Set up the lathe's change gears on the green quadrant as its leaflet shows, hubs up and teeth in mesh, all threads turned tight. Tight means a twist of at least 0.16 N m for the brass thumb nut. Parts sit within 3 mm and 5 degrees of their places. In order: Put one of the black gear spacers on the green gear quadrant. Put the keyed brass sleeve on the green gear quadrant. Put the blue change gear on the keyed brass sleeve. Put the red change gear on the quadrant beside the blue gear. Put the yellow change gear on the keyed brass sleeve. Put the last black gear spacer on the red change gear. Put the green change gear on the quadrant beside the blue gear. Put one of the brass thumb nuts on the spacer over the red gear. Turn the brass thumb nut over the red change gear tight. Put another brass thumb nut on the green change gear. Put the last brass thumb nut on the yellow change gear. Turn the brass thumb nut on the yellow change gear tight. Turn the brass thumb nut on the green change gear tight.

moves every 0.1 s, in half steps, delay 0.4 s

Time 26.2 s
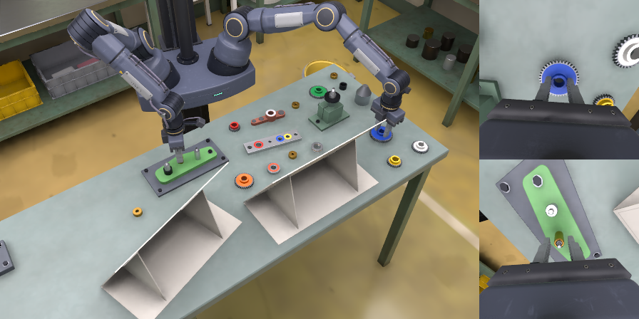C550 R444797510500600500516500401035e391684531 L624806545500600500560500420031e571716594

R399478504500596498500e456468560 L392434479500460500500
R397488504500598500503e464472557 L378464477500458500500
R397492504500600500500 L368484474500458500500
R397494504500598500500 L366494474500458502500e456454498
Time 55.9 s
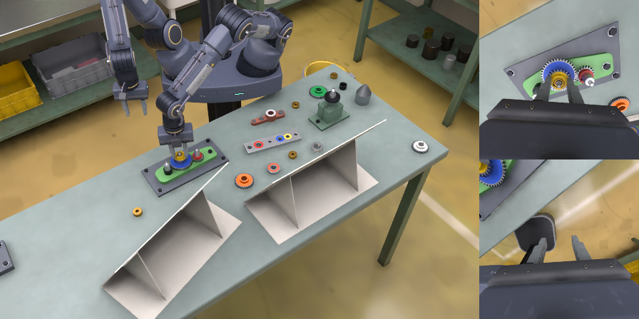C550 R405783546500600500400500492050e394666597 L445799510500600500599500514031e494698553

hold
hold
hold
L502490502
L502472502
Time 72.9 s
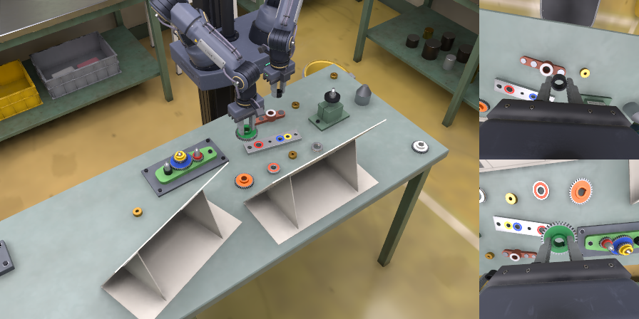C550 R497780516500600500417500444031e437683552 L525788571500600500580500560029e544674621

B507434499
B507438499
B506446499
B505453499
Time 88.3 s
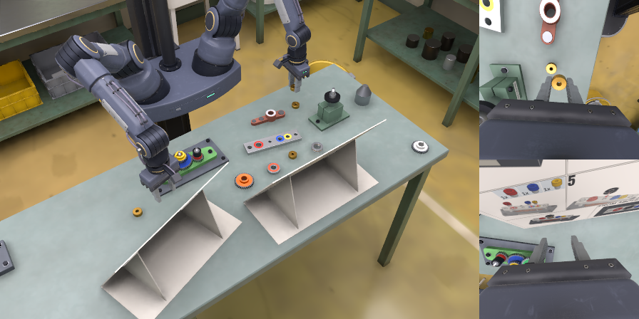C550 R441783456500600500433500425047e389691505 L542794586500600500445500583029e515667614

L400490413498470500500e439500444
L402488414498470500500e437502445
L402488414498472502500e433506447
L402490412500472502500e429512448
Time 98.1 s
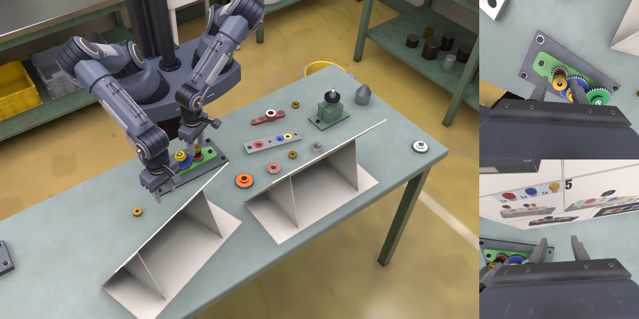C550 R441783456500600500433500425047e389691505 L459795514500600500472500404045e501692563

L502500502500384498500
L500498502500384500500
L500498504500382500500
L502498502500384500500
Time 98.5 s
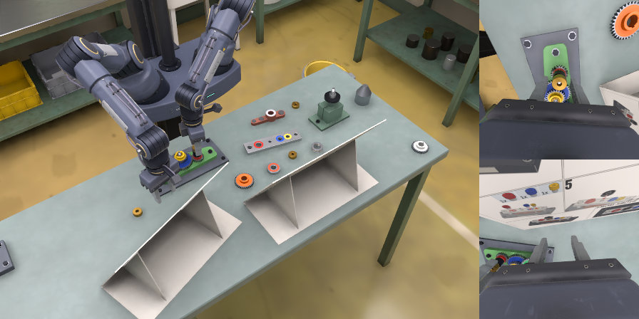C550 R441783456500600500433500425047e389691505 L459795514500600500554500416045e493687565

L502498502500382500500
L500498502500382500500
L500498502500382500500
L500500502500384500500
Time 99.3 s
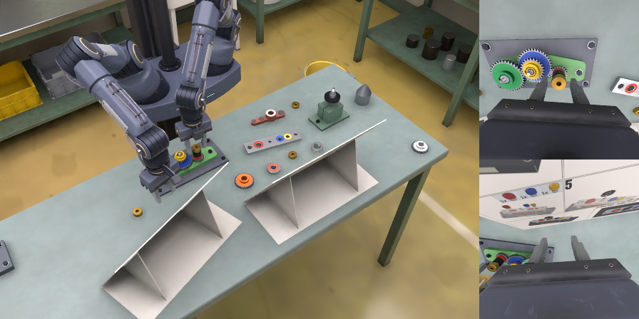C550 R441783456500600500433500425047e389691505 L459795514500600500576500565045e475682569

L500500502500384500500
L502500502500384500500
L502498502500384500500
L500498504500384500500
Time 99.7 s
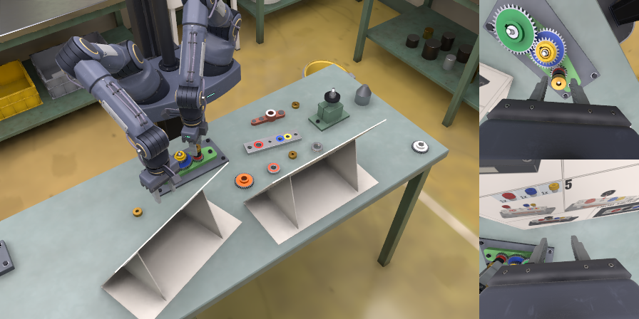C550 R441783456500600500433500425047e389691505 L459795514500600500501500600045e464682571

L500498502500386500500
L502500502500396500500
L502500502500414500460
L500498504500448500460
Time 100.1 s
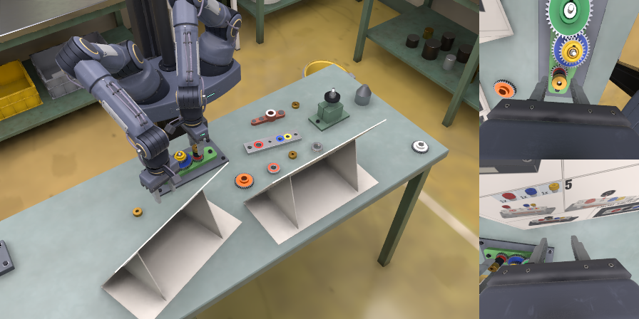C550 R441783456500600500433500425047e389691505 L459795514500600500426500567045e454684572

L500498504500482498460
L500498502500498498465
hold
hold
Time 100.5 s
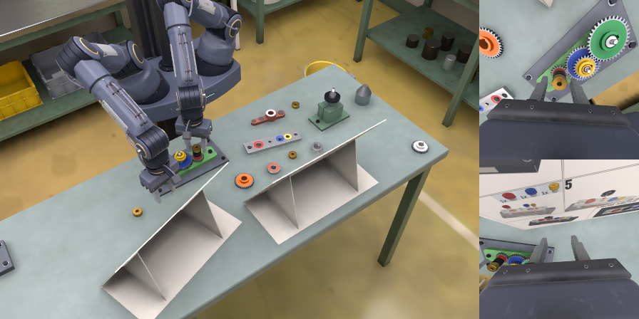C550 R441783456500600500433500425047e389691505 L459795514499600500401499513035e447686573

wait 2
L502500502498530500500
L502500502498560500500
L502500502500590500500
L502500502500606500500
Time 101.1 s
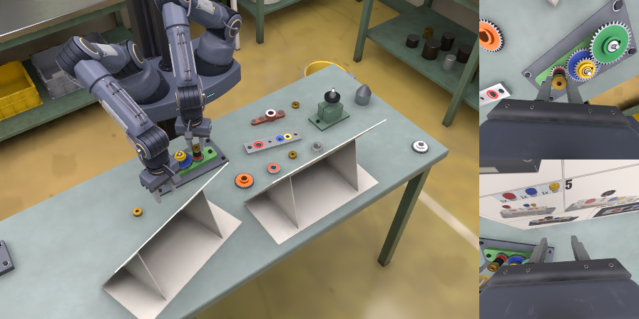C550 R441783456500600500433500425047e389691505 L459795514500600501401500512029e447687574

L502500502500616500500
L502500504500616500500
L502500504500620500500
L502500504500618500500
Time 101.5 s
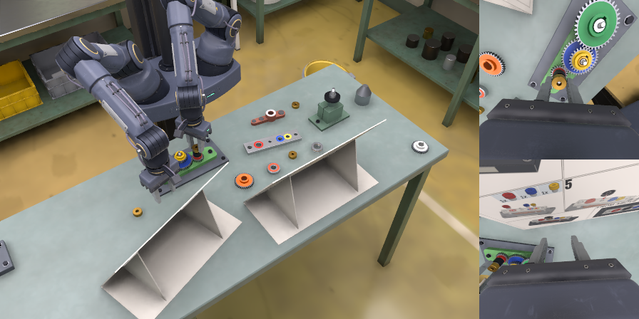C550 R441783456500600500433500425047e389691505 L459795514500600500425500566029e454684572

L502500504500618502500
L502500504500616502500
L502500504500616500500
L502500504500616500500
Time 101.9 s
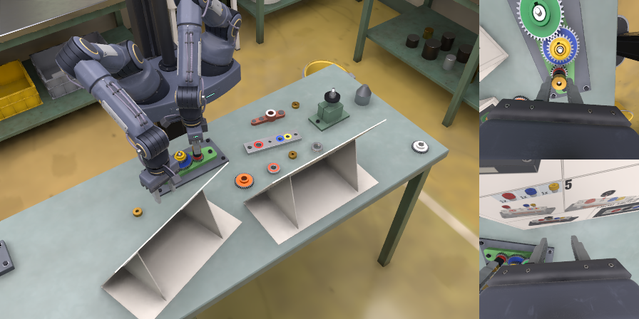C550 R441783456500600500433500425047e389691505 L459795514500600500500500600029e464682571

L502500504500618500500
L502500504500618500500
L502500504500616500500
L502500504500618500500
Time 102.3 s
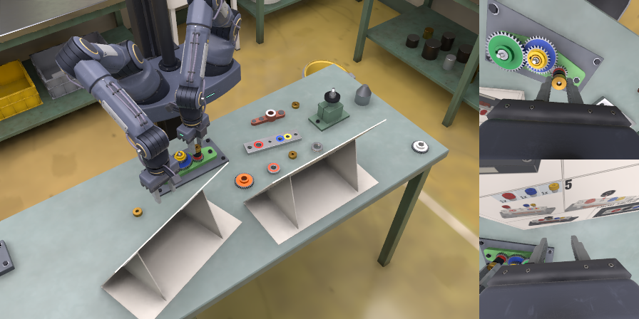C550 R441783456500600500433500425047e389691505 L459795514500600500575500567029e474682569

L502500504500616500500
L502500504500616500500
L502500504500616500500
L502500504500620500500
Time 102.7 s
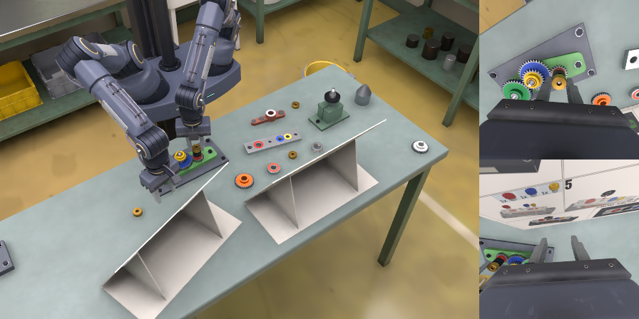C550 R441783456500600500433500425047e389691505 L459795514500600500599500487029e484683567

L502500504500618500500
L502500504500616500500
L502500504500616500500
L502500504500616500500
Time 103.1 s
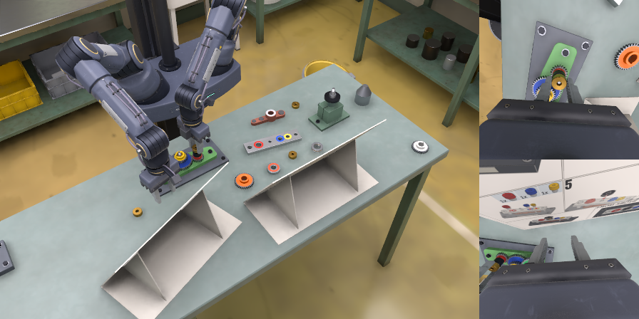C550 R441783456500600500433500425047e389691505 L459795514500600500555500417029e493687565

L502500504500616500500e539532490
L502500504500618500500
L502500504500618500500
L502500504500618500500
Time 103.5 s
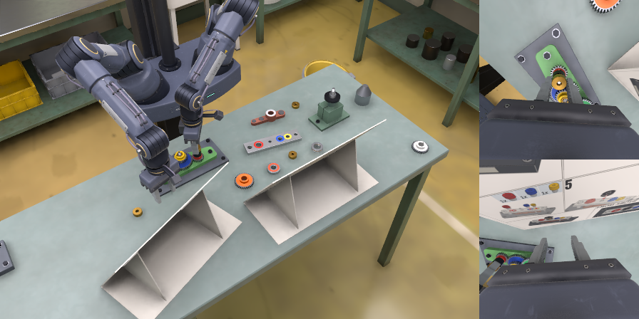C550 R441783456500600500433500425047e389691505 L459795514500600500474500403029e501691563

L502500504500618500500
L502500504500614500500
L502500504500606500500
L502500504500588500516
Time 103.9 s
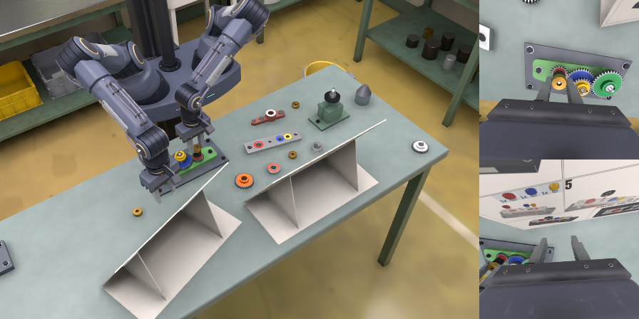C550 R441783456500600500433500425047e389691505 L459795514500600500410500456029e508697562

L502500504500550500500
hold
hold
hold
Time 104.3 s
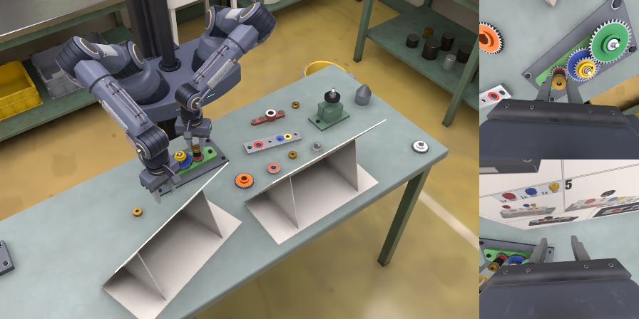C550 R441783456500600500433500425047e389691505 L459795514500600500404500529029e512702560

hold
hold
hold
L500498502
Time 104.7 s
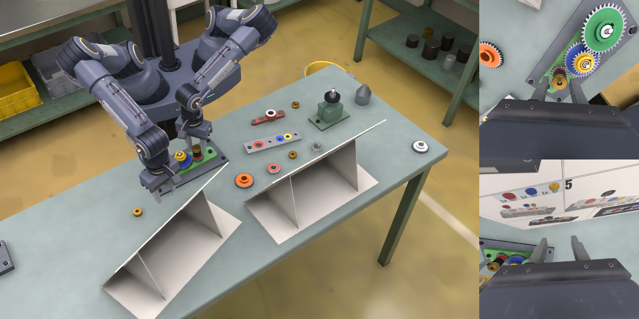C550 R441783456500600500433500425047e389691505 L459795514500600500407500536045e513703560

L500498502500496500500
L500498502500472500500
L500498502500442500500
L500498502500414500500
L502498502500394500500e481480504
L502498502498384500500
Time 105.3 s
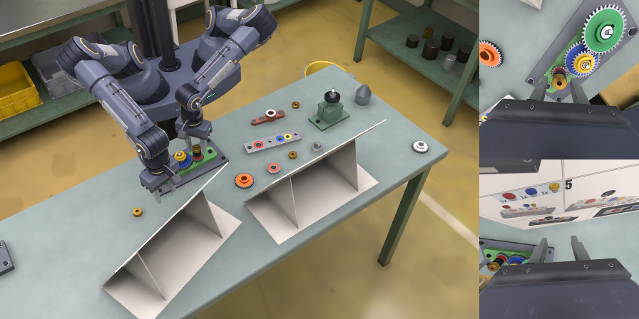C550 R441783456500600500433500425047e389691505 L459795514500600500404500528045e512702560

L502500504500380500500
L500498504500384500500
L500498502500384500500
L500498502500382500500
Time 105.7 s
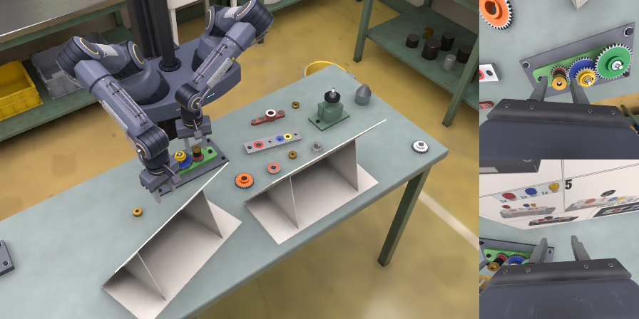C550 R441783456500600500433500425047e389691505 L459795514500600500409500458045e508697561

L500498502500382500500
L500498504500384498500
L502498504500380498500
L502498502500380500500
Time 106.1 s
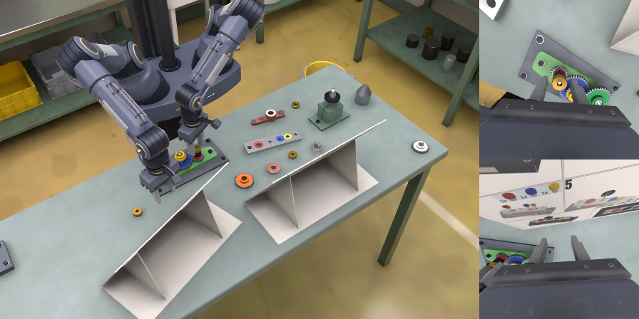C550 R441783456500600500433500425047e389691505 L459795514500600500472500404045e501692563

L502500502500382500500
L500500502500382500500
L500498502500382500500
L500498502500382500500
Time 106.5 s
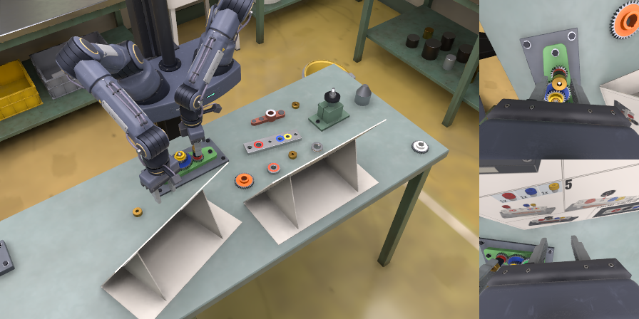C550 R441783456500600500433500425047e389691505 L459795514500600500553500415045e493687565

L502498504500384500500
L502498504500384500500e463492506
L500498502498382500500
L500498502500382500500
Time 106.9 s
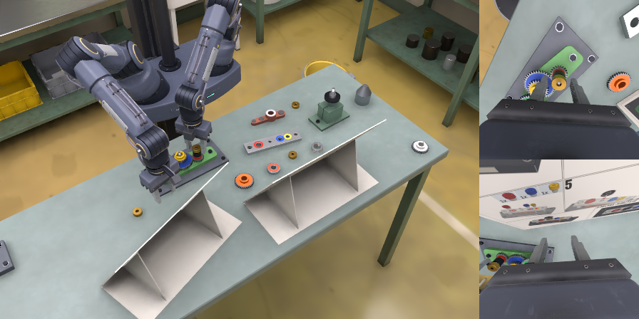C550 R441783456500600500433500425047e389691505 L459795514500600500599500485045e484684567

L500498504500382500500
L502500502500382500500
L502500502500384500500
L500498502500382500500
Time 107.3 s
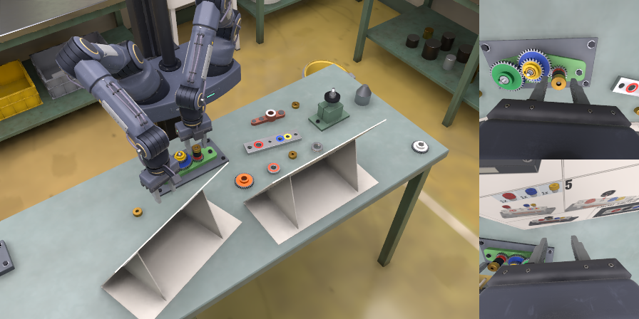C550 R441783456500600500433500425047e389691505 L459795514500600500577500564045e475682568

L500498502500384500500
L500498504500386500500
L502498504500384500500
L500498504500384498500
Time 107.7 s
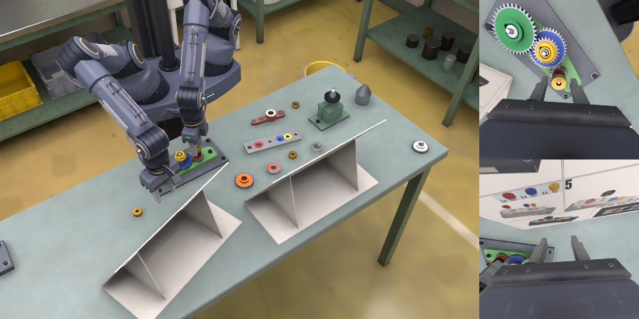C550 R441783456500600500433500425047e389691505 L459795514500600500501500600045e465682570

L500500502500384498500
L500500502500398500500
L502500502500414500460
L502498502498450500460
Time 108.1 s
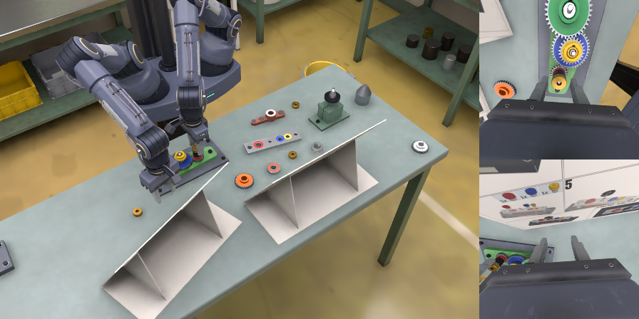C550 R441783456500600500433500425047e389691505 L459795514500600500426500567045e455684572

L500498502498482500460
hold
L500498504500500500468
hold
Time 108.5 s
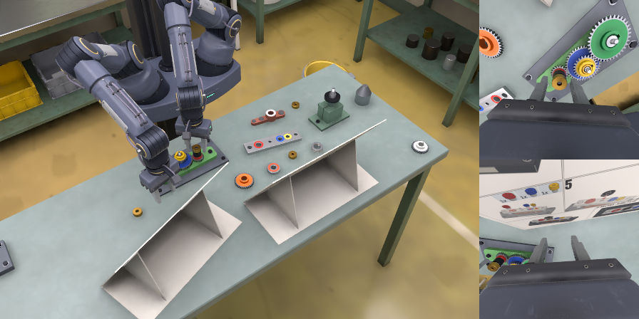C550 R441783456500600500433500425047e389691505 L459795514500600500401500514045e448686573

hold
hold
L502500504500528500500
L502500504500560500500
L502500504500590500500
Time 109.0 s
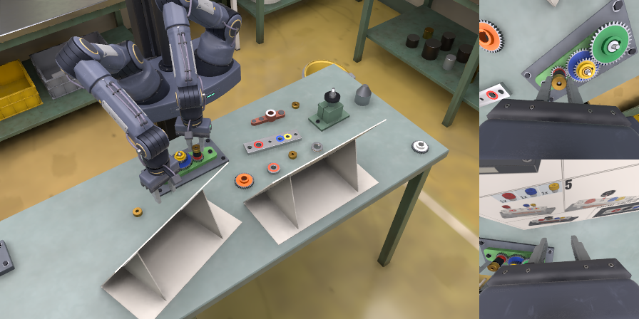C550 R441783456500600500433500425047e389691505 L459795514500600500401500512029e447686574

L502500504500606500500
L502500504500614500500
L502500504500618500500
L502500504500618500500
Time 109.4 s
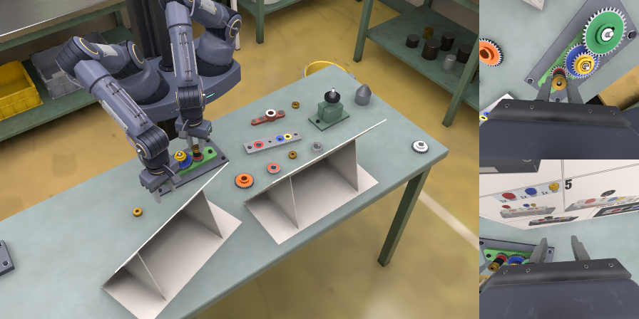C550 R441783456500600500433500425047e389691505 L459795514500600500413500549029e452685573

L502500504500620500500
L502500504500616500500
L502500504500616500500
L502500504500618500500
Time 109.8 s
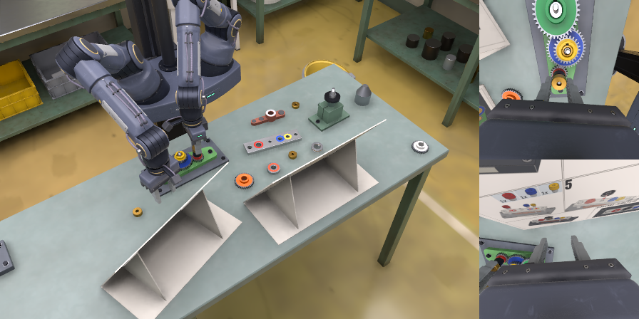C550 R441783456500600500433500425047e389691505 L459795514500600500479500598029e462682571

L502500504500618500500
L502500504500618500500
L502500504500618500500
L502500504500616500500
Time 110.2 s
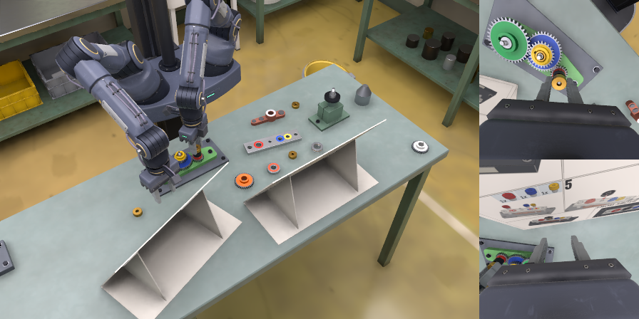C550 R441783456500600500433500425047e389691505 L459795514500600500559500581029e472682569

L502500504500618500500
L502500504500616500500
L502500504500618500500
L502500504500618500500
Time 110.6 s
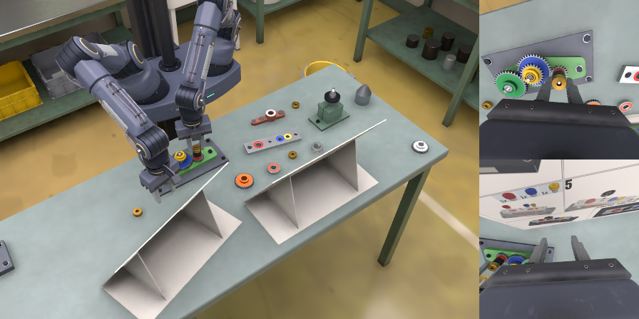C550 R441783456500600500433500425047e389691505 L459795514500600500600500508029e482683567

L502500504500618500500
L502500504500616500500
L502500504500618500500
L502500504500618500500
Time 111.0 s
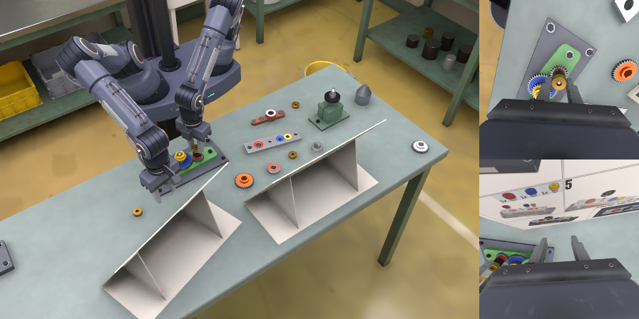C550 R441783456500600500433500425047e389691505 L459795514500600500572500430029e491686565

L502500504500620500500
L502500504500616500500
L502500504500616500500
L502500504500618500500e537534490
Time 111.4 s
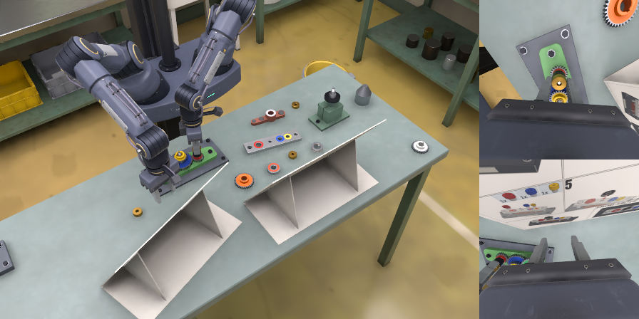C550 R441783456500600500433500425047e389691505 L459795514500600500494500400029e499690563

L502500504500616500500
L502500504500616500500
L502500504500616500500
L502500504500606500500
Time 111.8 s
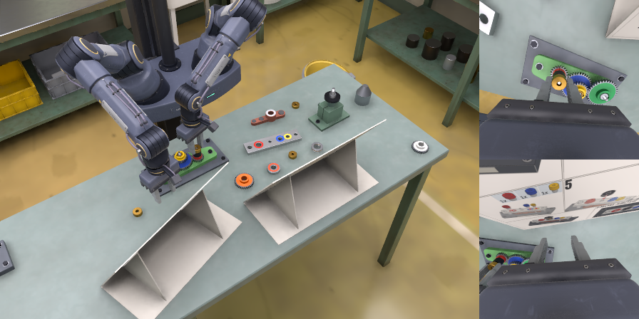C550 R441783456500600500433500425047e389691505 L459795514500600500421500438029e506696562

L502500504500586500516
L502500504500548500500
L502500504500518500500
hold
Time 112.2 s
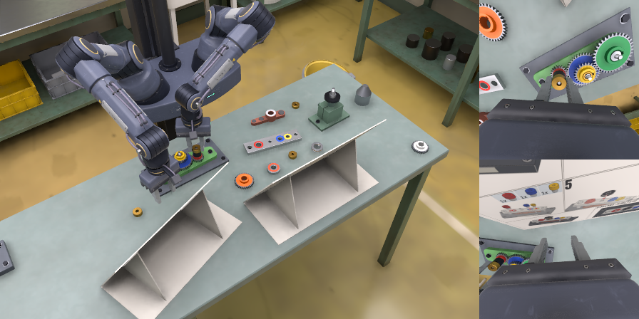C550 R441783456500600500433500425047e389691505 L459795514500600500401500515029e512701560

hold
hold
L500498502
hold
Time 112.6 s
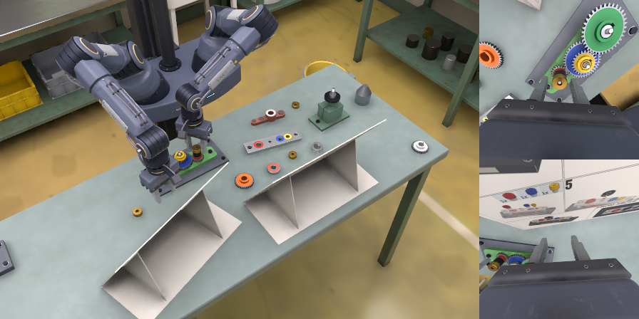C550 R441783456500600500433500425047e389691505 L459796514500600500407500536045e513703560

L500498502
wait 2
L500498502500472500500
L500498502500440500500
L500498502500412500500
L500498504500392500500
L500498502500382500500e478478504
L502498502500384500500
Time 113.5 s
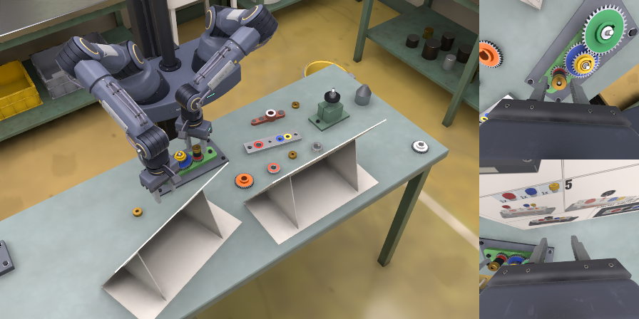C550 R441783456500600500433500425047e389691505 L459795514500600500403500524045e512701560

L502498502500384500500
L500498504500384500500
L500500504500384500500
L502498502500382500500
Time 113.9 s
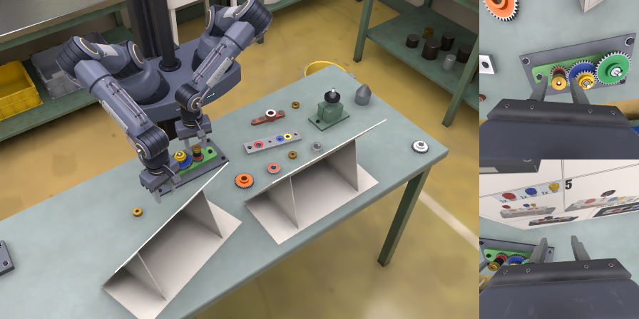C550 R441783456500600500433500425047e389691505 L459795514500600500414500449045e507696561

L502498502500382500500
L500498502500382500500
L500498504500384500500
L502498502500384500500
